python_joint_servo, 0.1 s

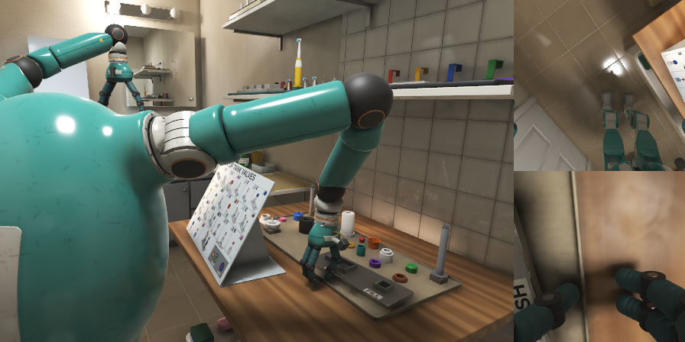R joints 58 110 -92 116 96 -46 -113, 243 -502 23, -5 5 -100, -62 78 7, 28, tips 0 -25 146, 12 20 147, -12 20 147. L joints 116 56 -66 71 -72 115 -43, 492 193 441, 0 0 -100, 0 -100 0, 126, tips 0 75 145, 12 -74 147, -12 -74 147. Torso joints 481. Base. Camera -544 -476 463, 96 18 -21, 18 -98 1
right.servo_j([1.008, 1.924, -1.604, 2.027, 1.674, -0.810, -1.980])
right.gripper.move(0.028)
right.move_thumb(0.000, -0.025, 0.146)
right.move_index(0.012, 0.020, 0.147)
right.move_middle(-0.012, 0.020, 0.147)
left.servo_j([2.020, 0.969, -1.156, 1.237, -1.261, 2.012, -0.756])
left.gripper.move(0.126)
left.move_thumb(0.000, 0.075, 0.145)
left.move_index(0.012, -0.074, 0.147)
left.move_middle(-0.012, -0.074, 0.147)
torso.move(0.481)
base.move(0.000, 0.000, 0.000)

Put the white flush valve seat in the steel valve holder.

right.servo_j([1.000, 1.935, -1.606, 2.073, 1.645, -0.802, -1.938])
right.gripper.move(0.027)
right.move_thumb(0.000, -0.023, 0.146)
right.move_index(0.012, 0.021, 0.147)
right.move_middle(-0.012, 0.021, 0.147)
left.servo_j([2.021, 0.970, -1.156, 1.239, -1.260, 2.012, -0.755])
